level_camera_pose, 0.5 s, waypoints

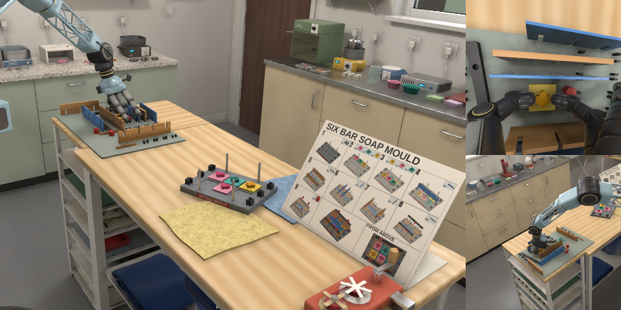R -460 656 1878, 27 96 3, 60 -14 -79, 25, tips 0 -26 158, 30 125 157, 0 23 161, -30 125 157. Camera 681, 2 40 92, 100 -5 0
R385664720527596503560486421025t500500500i500500500m500500500r500500500

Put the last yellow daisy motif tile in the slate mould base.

R385659720527596503560486421010t500504498i500488510m500494497r500489509
